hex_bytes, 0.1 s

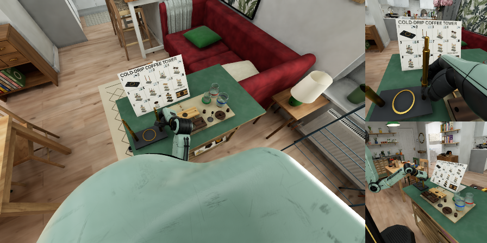R -135 708 407, -53 85 1, 2 0 100, 11, tips 16 40 147, 31 69 150, 9 70 150, -13 52 67. Camera 833, 0 86 50, 100 0 0

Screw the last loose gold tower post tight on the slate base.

800800800800800800E4378E71884081D88B8328098A1844800800800
